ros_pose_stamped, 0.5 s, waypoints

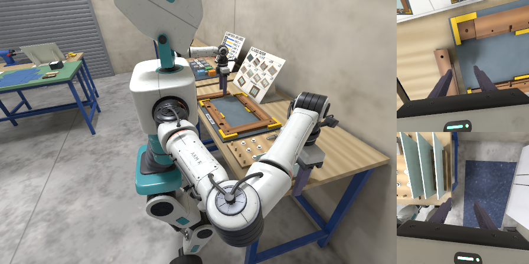R 371 -365 134, 0 0 -100, -1 -100 0, 68. L 413 517 59, 0 -1 -100, 4 -100 1, 68. Base. Camera 63 -720 629, 10 81 -58, 98 -18 -7
right_pose: {position: {x: 0.3710, y: -0.3655, z: 0.1345}, orientation: {x: -1.000, y: 0.003, z: -0.002, w: 0.001}}
right_gripper: {position: 0.0677}
left_pose: {position: {x: 0.4132, y: 0.5168, z: 0.0592}, orientation: {x: 1.000, y: 0.020, z: -0.002, w: 0.004}}
left_gripper: {position: 0.0676}
base: {forward: 0.0000, left: 0.0000, turn_left: 0.000}

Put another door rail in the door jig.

right_pose: {position: {x: 0.3709, y: -0.3655, z: 0.1344}, orientation: {x: -1.000, y: 0.003, z: -0.001, w: 0.000}}
left_pose: {position: {x: 0.4065, y: 0.5982, z: 0.0356}, orientation: {x: 1.000, y: 0.011, z: -0.001, w: -0.001}}
